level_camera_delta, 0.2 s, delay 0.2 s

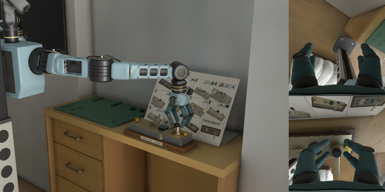R 149 513 1412, 6 100 4, 73 -1 -68, 33, tips 19 -25 131, 19 25 131, -19 25 131, -19 -25 131. L -701 356 1998, 0 100 0, 98 0 -21, 112, tips 19 66 131, 19 -66 131, -19 -66 131, -19 66 131. Base. Camera 613, 0 27 96, 100 0 0

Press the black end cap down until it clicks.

R500485501502500500501t500500500i500500500m500500500r500500500 L500500500 B500500500
